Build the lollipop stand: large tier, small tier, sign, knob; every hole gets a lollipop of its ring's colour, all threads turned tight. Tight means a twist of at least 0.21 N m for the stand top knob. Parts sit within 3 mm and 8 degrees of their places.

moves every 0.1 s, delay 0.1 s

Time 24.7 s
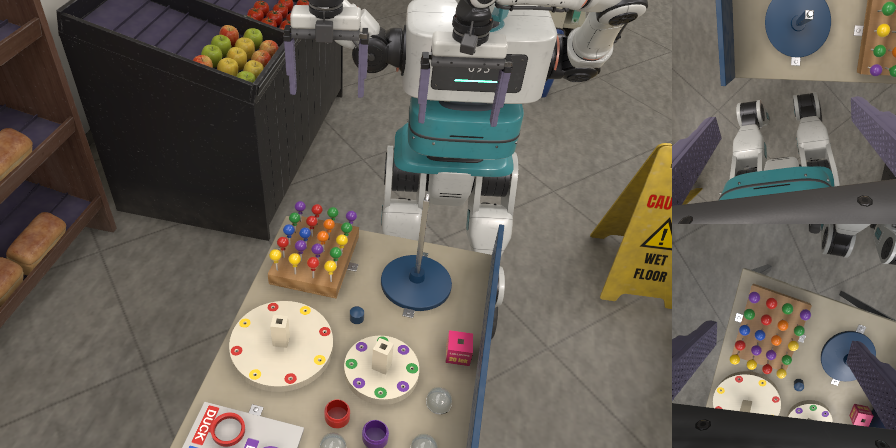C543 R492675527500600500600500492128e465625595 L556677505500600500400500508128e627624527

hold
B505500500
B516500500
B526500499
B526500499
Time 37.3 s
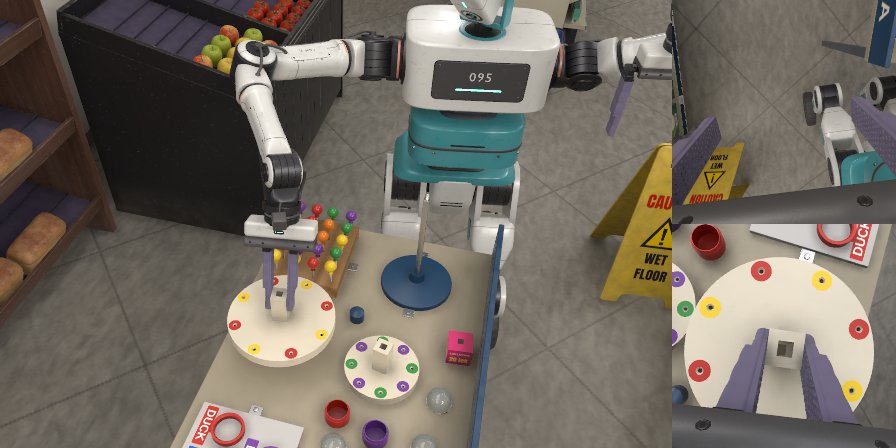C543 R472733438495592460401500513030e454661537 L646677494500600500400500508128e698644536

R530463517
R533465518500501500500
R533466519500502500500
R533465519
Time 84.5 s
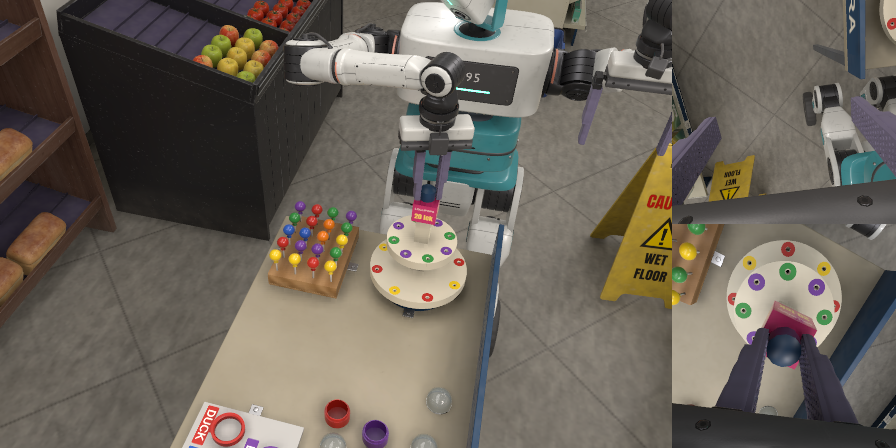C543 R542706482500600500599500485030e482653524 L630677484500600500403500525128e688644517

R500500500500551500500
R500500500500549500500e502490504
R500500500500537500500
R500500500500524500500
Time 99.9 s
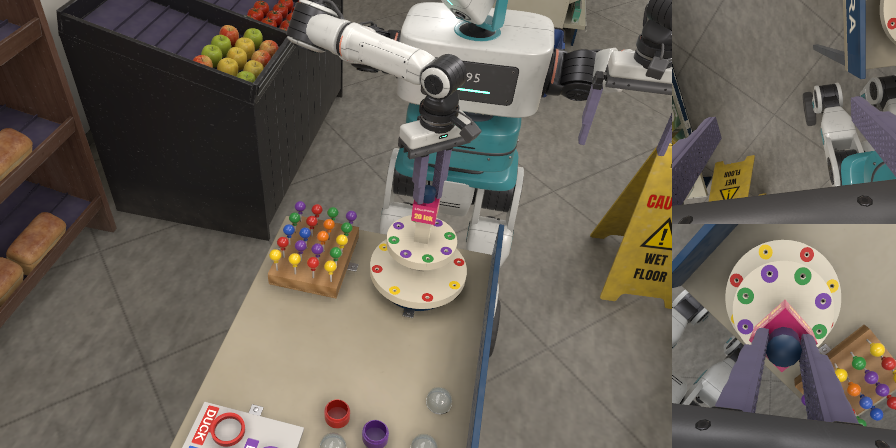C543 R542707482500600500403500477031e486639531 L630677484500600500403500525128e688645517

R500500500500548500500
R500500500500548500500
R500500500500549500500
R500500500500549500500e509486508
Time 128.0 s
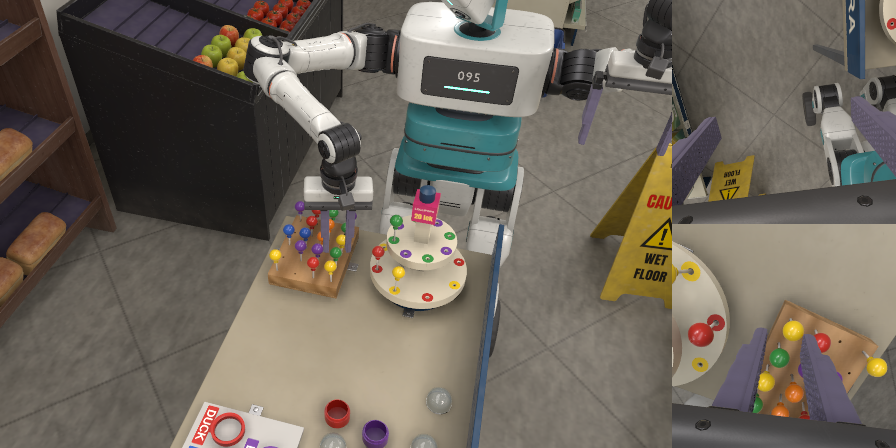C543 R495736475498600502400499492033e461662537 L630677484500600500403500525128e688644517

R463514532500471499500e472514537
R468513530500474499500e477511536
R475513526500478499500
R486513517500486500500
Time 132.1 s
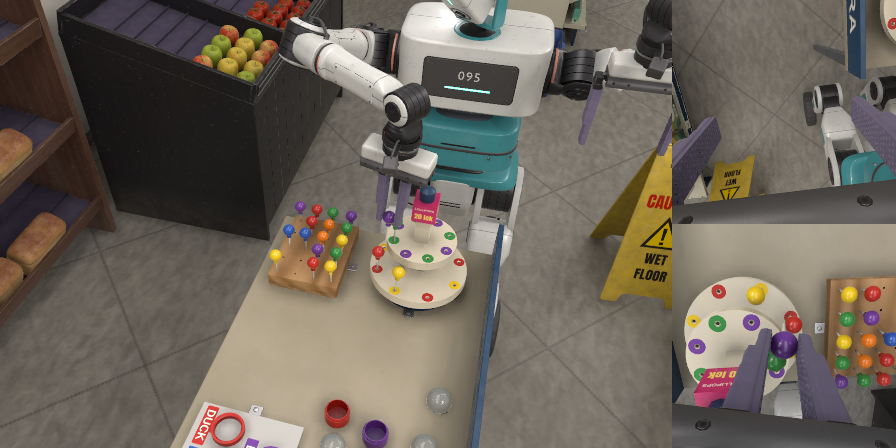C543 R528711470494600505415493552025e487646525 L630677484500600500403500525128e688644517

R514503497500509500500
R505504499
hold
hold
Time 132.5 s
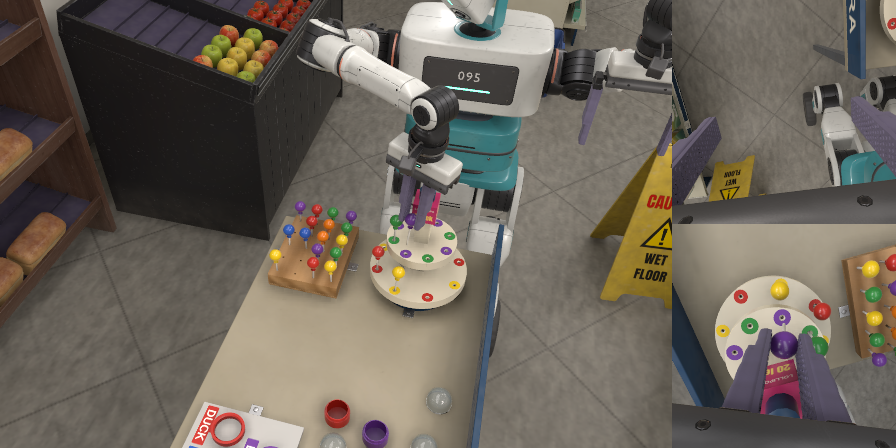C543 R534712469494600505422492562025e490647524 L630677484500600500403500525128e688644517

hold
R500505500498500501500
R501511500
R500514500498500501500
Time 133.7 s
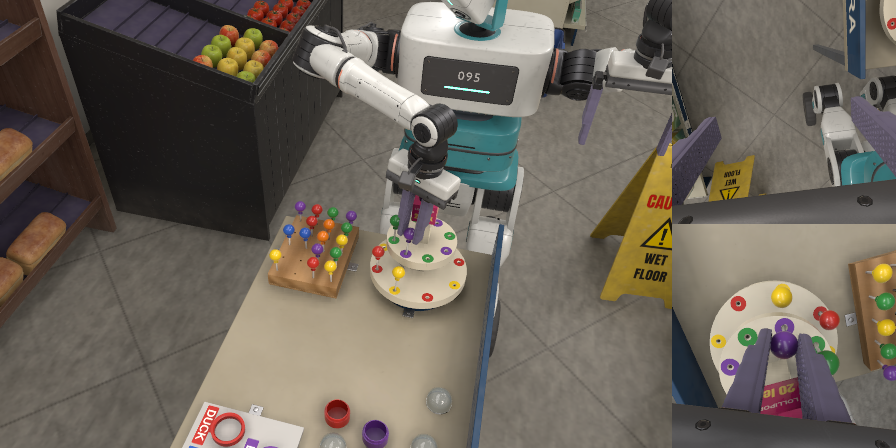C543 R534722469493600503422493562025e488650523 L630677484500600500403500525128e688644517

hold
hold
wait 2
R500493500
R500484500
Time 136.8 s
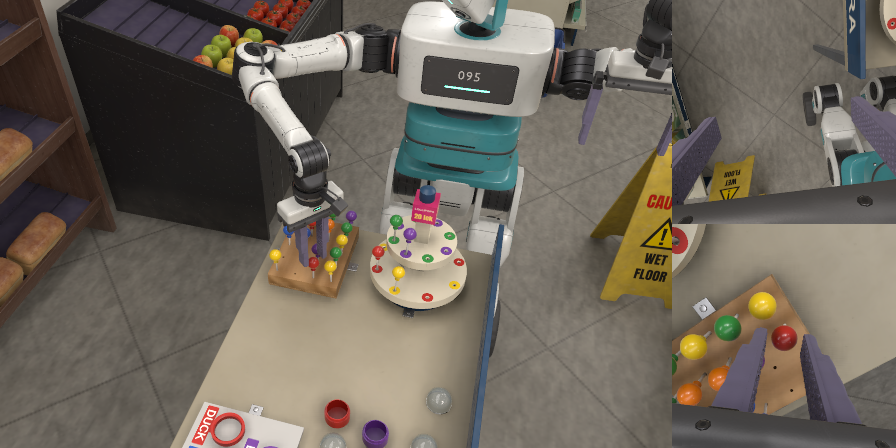C543 R484749478500600500417500444034e453671546 L630677484500600500403500525128e688644517

R500511500
hold
R500501500
R500500500500500500487
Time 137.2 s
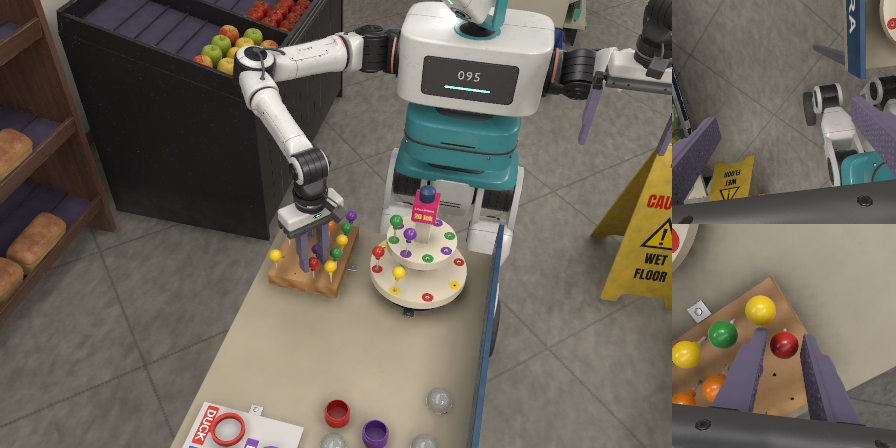C543 R484752478500600500417500444034e453672545 L630677484500600500403500525128e688644517

R500501500
hold
hold
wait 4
R500493500e501494500
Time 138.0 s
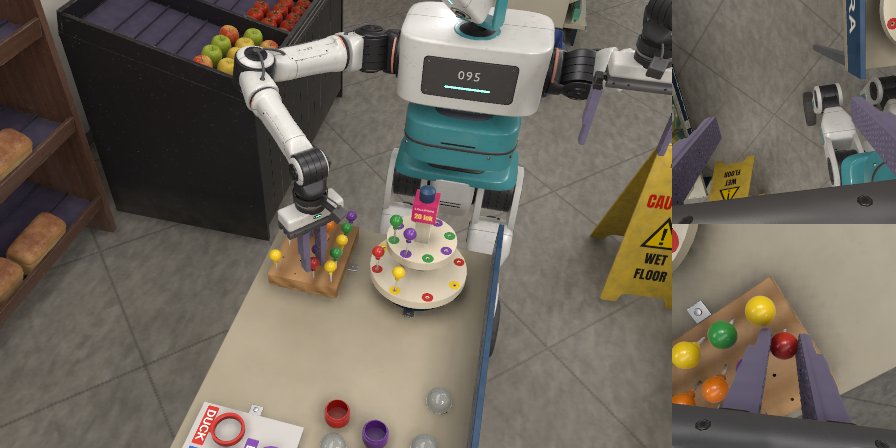C543 R484753478500600500417500444025e453672545 L630677484500600500403500525128e688644517

R500484500e501490501
R501470499
R502459499
R505454495500502500500
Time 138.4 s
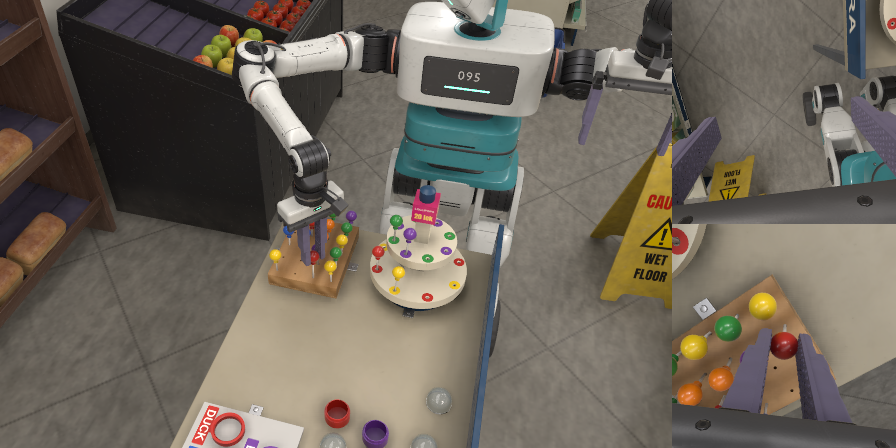C543 R485743478500600500417500444025e453666546 L630677484500600500403500525128e688644517

R512456490500503501500
R523469481501505502500
R533483473500508502500
R538496469500509501500e534492467
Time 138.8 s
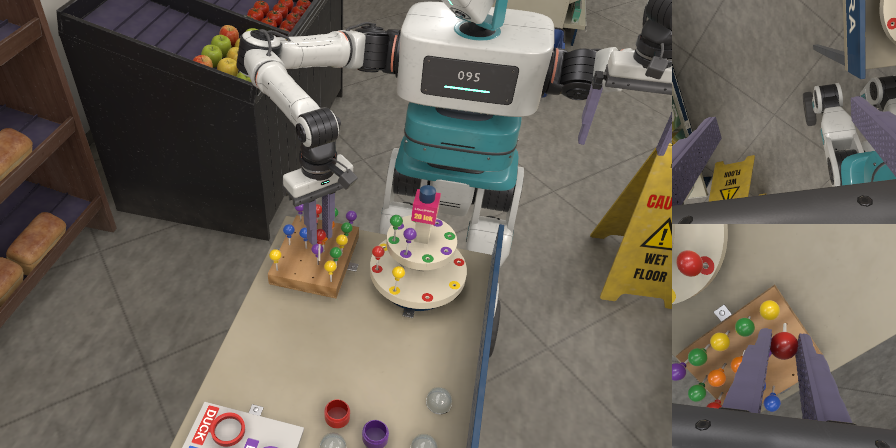C543 R492726472499600500413499450025e462660537 L630677484500600500403500525128e688644517

R540503469499509501500
R542505471498510502500
R544506474498510502500
R545505478499509501500
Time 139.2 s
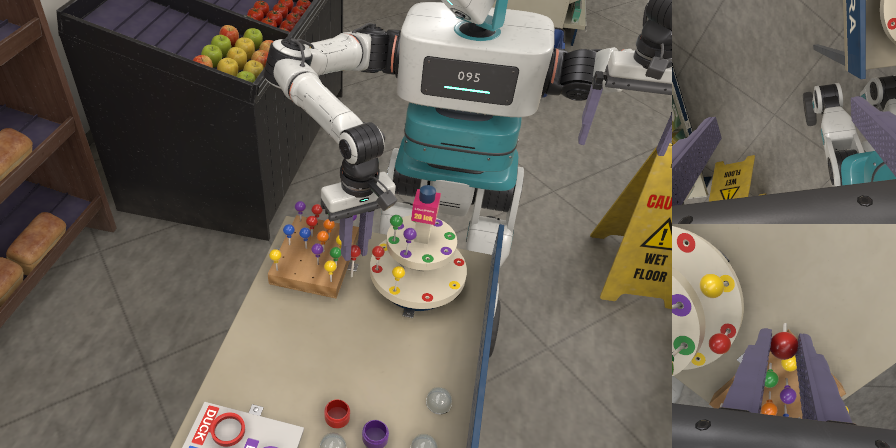C543 R511727459496600500407496463025e480660523 L630677484500600500403500525128e688644517

R547505482499509501500
R548505490498510501500
R549506499498510502500
R544506508499509501500
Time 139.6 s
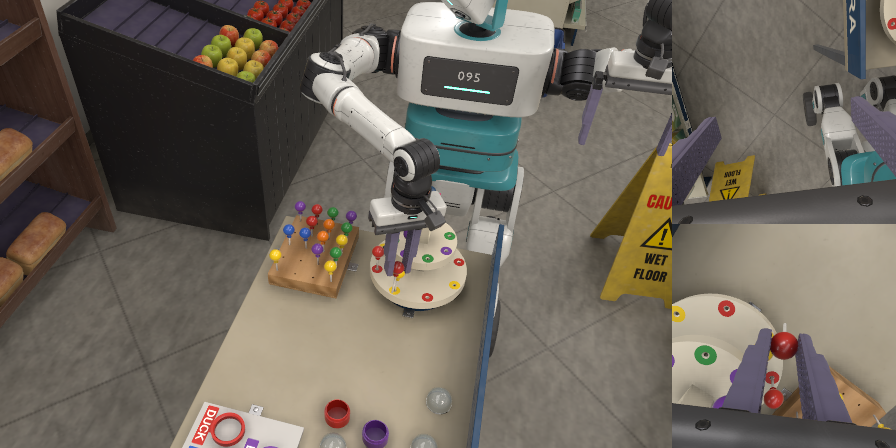C543 R530729453494600500403495476025e493661517 L630677484500600500403500525128e688644517

R537505515499507501500
R523505514499505500500
R511506509500503500500
R503505504
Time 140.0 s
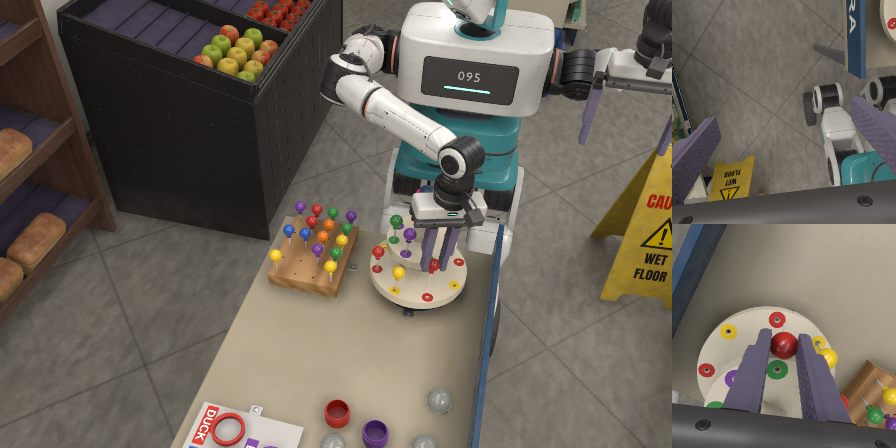C543 R546732458492600498401492488025e501660515 L630677484500600500403500525128e688644517

hold
hold
hold
R500506499499500499500
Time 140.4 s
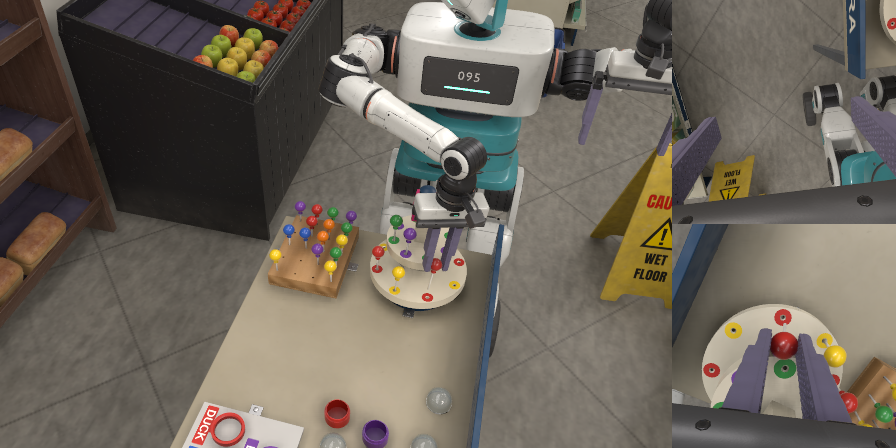C543 R546733459492600499401492488025e501661515 L630677484500600500403500525128e688644517

R500512499499500497500
R499515500499500498500
R499514500
R500513500
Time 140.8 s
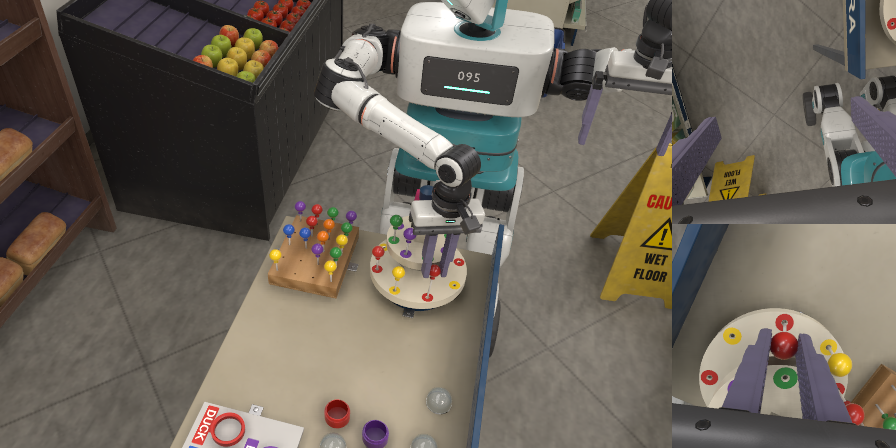C543 R546739459495600498401494488025e498663515 L630677484500600500403500525128e688644517

R500511500
R500508500
R500504500500500500510
R500502500500500500508
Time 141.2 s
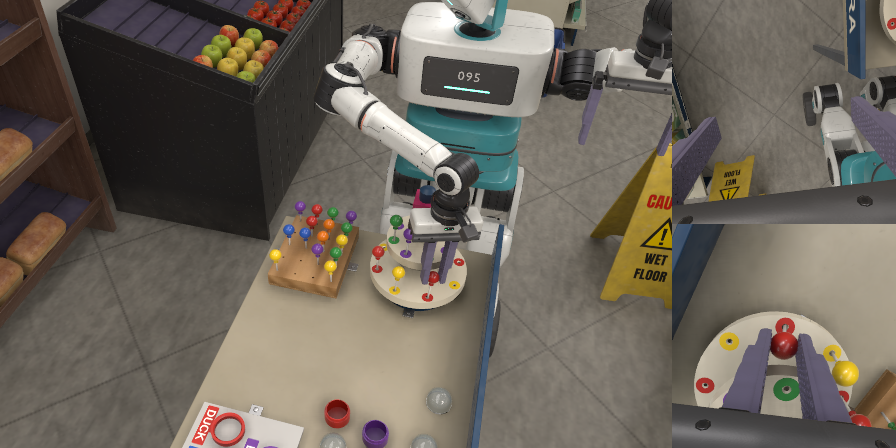C543 R546743459495600498401494488025e498665514 L630677484500600500403500525128e688644517

hold
hold
hold
hold
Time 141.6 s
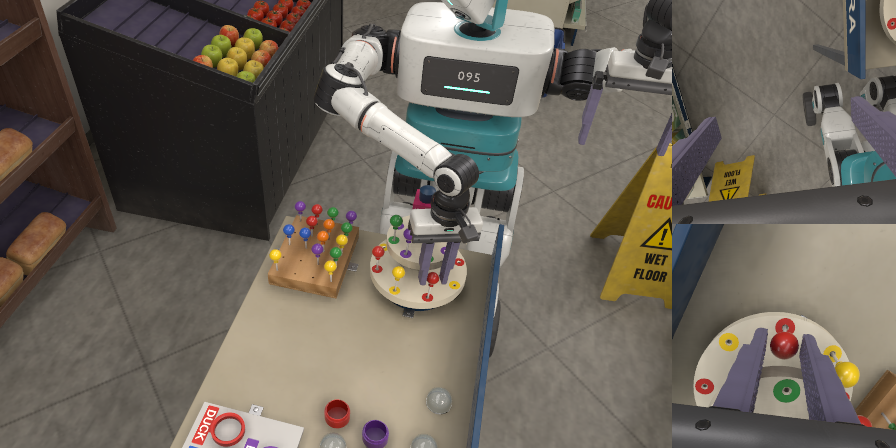C543 R546743459495600498401494488033e498665514 L630677484500600500403500525128e688644517

hold
hold
R500493500
R500484500
R499471500
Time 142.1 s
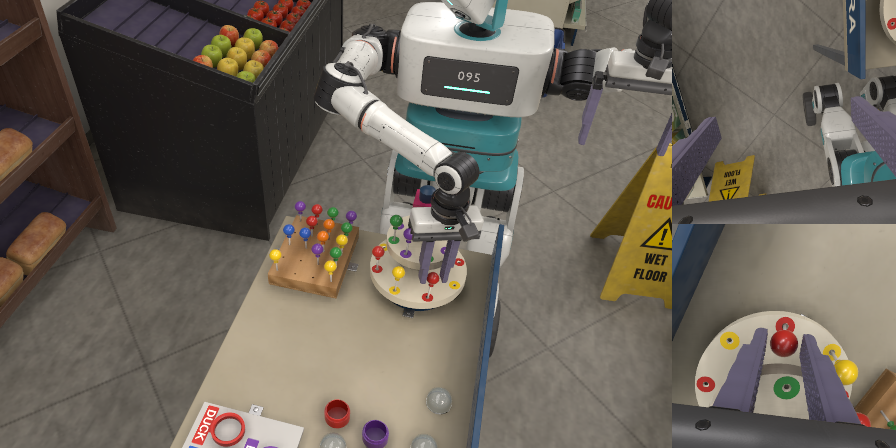C543 R546740459495600498401494488033e498664515 L630677484500600500403500525128e688644517

R496463499500502500500e501479506
R485469498500508499500
R474482498500514499500
R462498501500521499500
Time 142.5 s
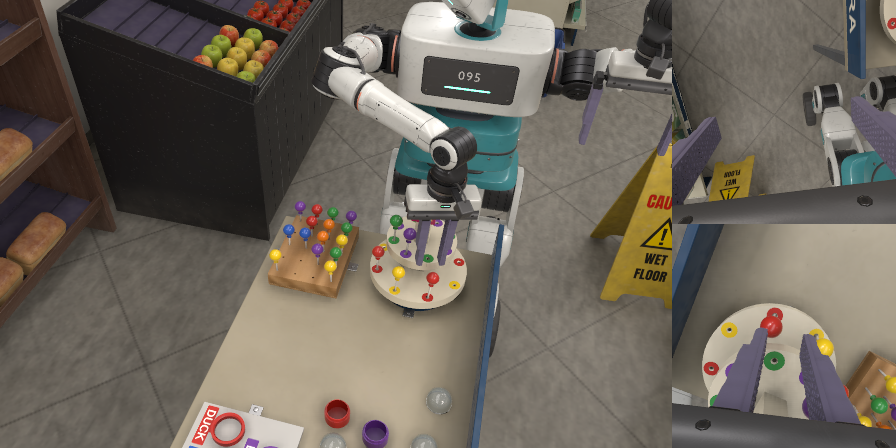C543 R540727458495600498400495500033e495657517 L630677484500600500403500525128e688644517

R454510505500526498500
R453515511499527498500
R454516518500527499500
R458515524500527499500
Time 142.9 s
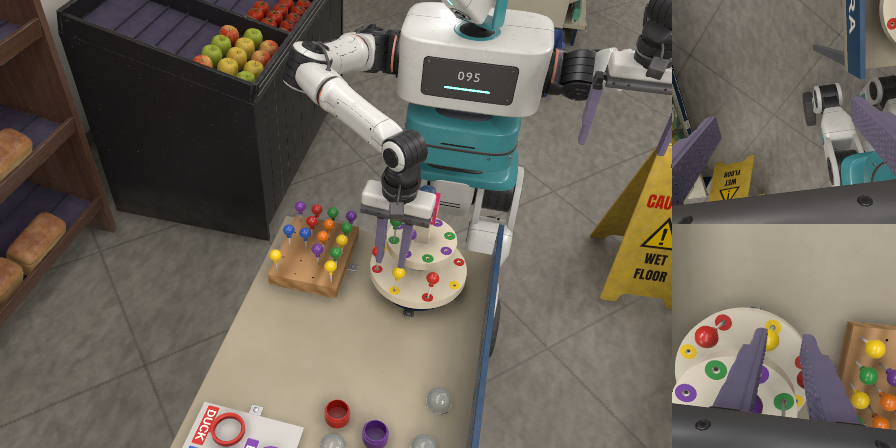C543 R519732463497600499408498540033e478658525 L630677484500600500403500525128e688644517

R461516529500527499500
R464516534500527499500
R468515537501526498500
R474513535501524498500
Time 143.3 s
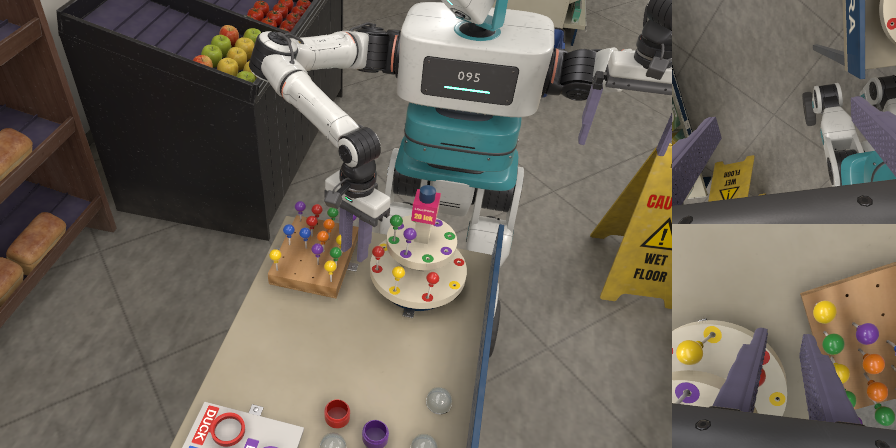C543 R503739477499600499432500574033e461659539 L630677484500600500403500525128e688644517

R479513530501520499500e480500526
R487513518501512500500e490500514
R494512507501505500500e496504504
R498508502
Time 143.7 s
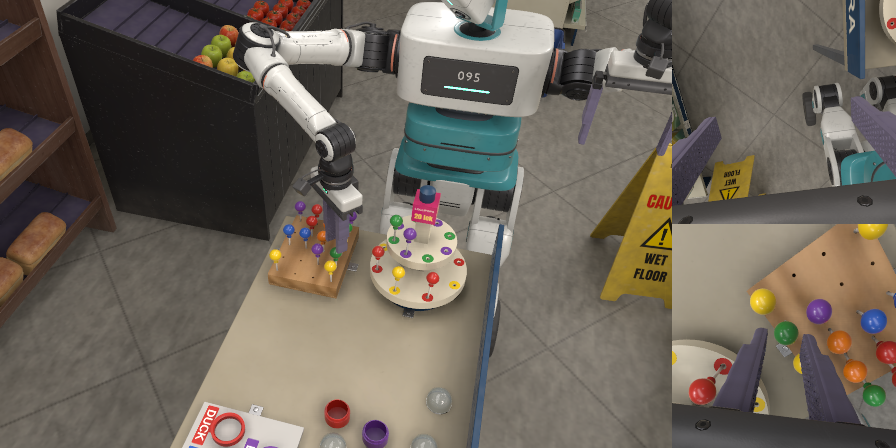C543 R497745486501600500449501586033e455660546 L630677484500600500403500525128e688644517

hold
hold
hold
hold
R501507499
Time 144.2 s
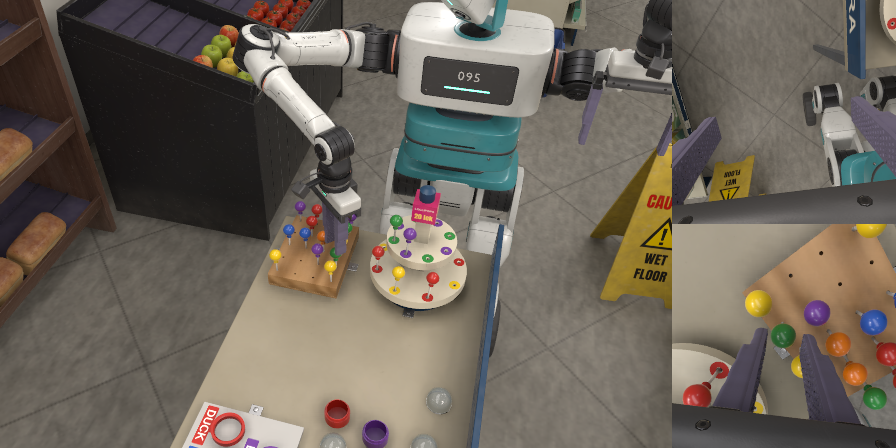C543 R496746486500600500449500586033e455660546 L630677484500600500403500525128e688644517

R501513499
R500515500
R500514500
R500508500
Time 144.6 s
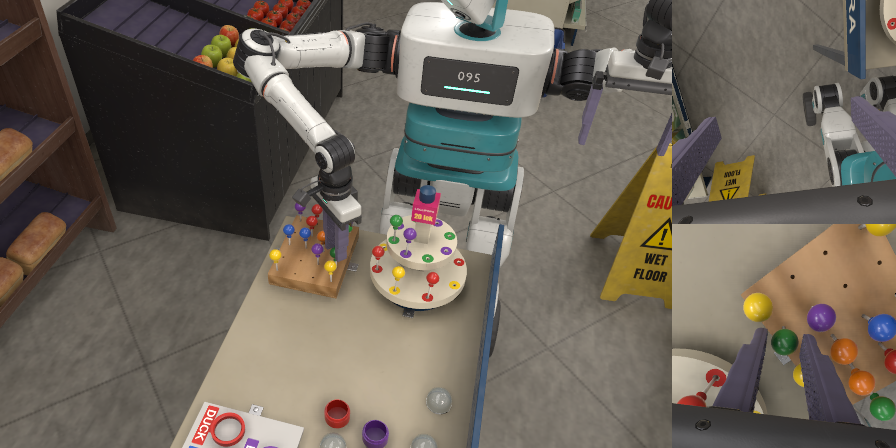C543 R497751486500600500449500586033e455662545 L630677484500600500403500525128e688644517

hold
hold
R500500500500500501488
R500501500
R500501500500500500500
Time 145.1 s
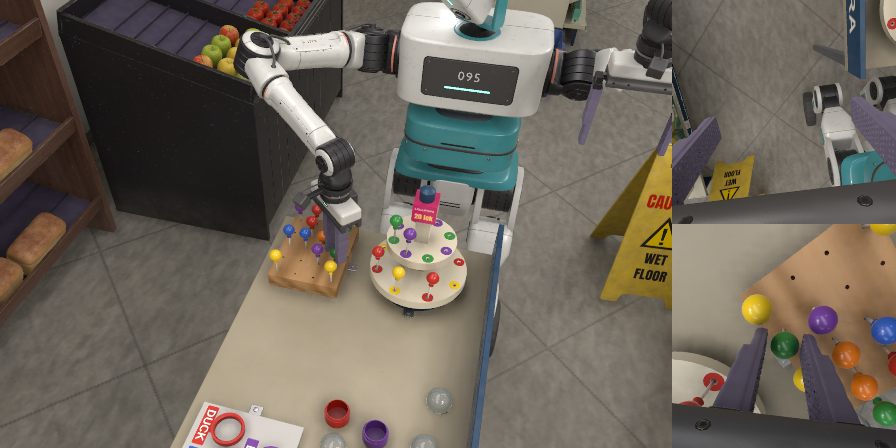C543 R497752486500600500449500586033e455663544 L630677484500600500403500525128e688644517

hold
hold
hold
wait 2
R500493500
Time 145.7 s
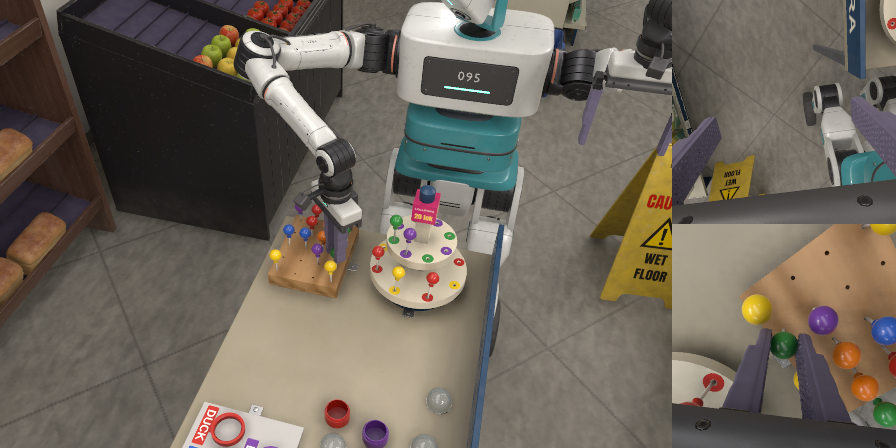C543 R497753486500600500449500586024e455663544 L630677484500600500403500525128e688644517

R500484500
R500470500
R502459499500499500500
R508455492500494500500
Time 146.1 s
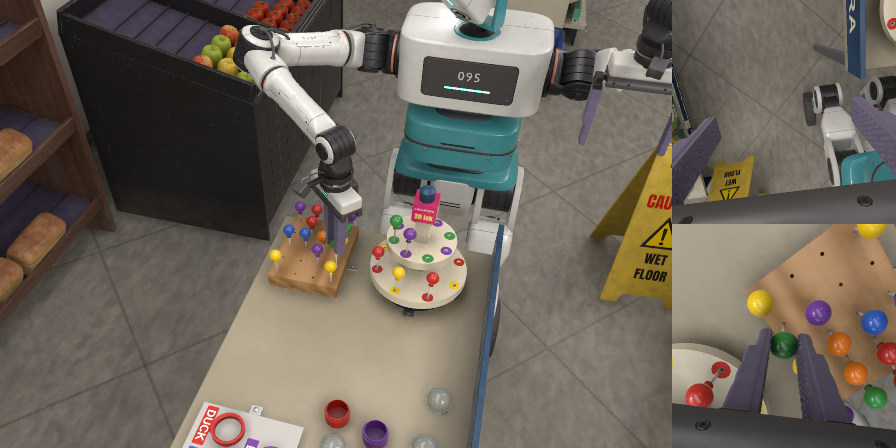C543 R497740485500600500448500586024e455659547 L630677484500600500403500525128e688644517

R515457482500488501500
R522465474501481502500
R528472469500477502500e532487470
R532476468500476502500e536489470
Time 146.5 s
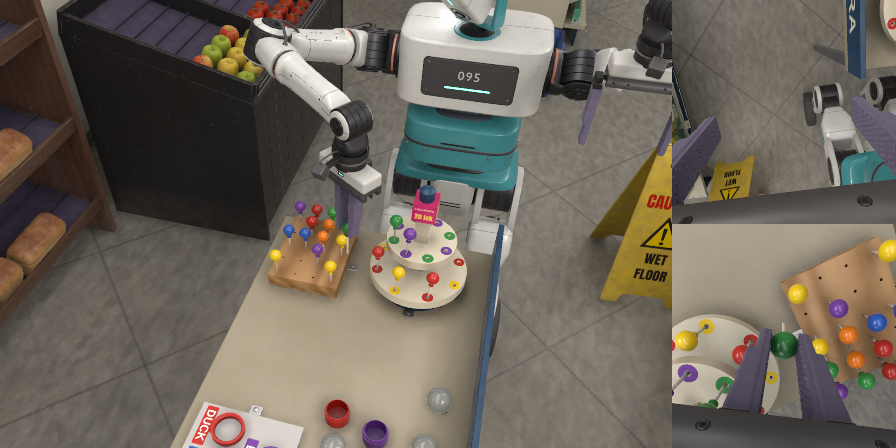C543 R505725477498600501431498572024e462654540 L630677484500600500403500525128e688644517

R534476470500475502500
R537478472500475501500
R540480476500474501500
R545486484500473502500
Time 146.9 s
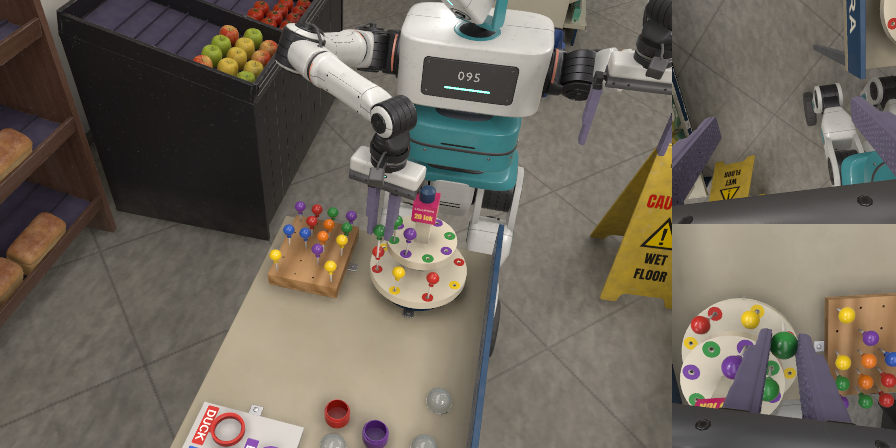C543 R523714463496600500407496536024e484650525 L630677484500600500403500525128e688644517

R547491493500472502500
R543494505501474502500
R536496514501477501500
R523500514501484501500
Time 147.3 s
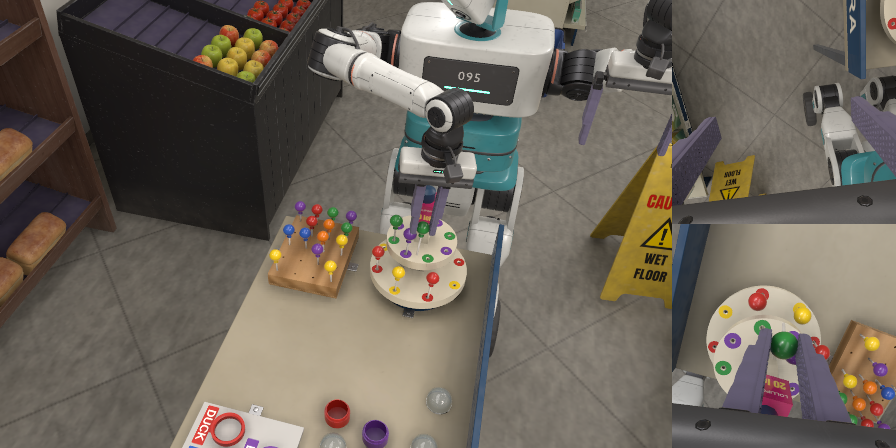C543 R542711464493600499400493496024e496649520 L630677484500600500403500525128e688644517

R511504509501492500500
R504504504
hold
hold
